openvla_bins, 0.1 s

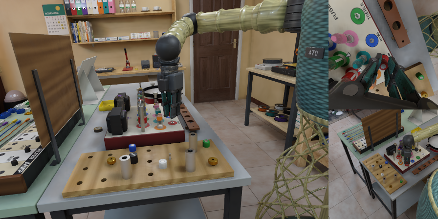R 29 8 763, 7 94 34, 78 16 -61, 18. Base. Camera 361, -6 -94 -33

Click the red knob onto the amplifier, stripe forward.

128 130 129 128 128 128 24 128 128 128
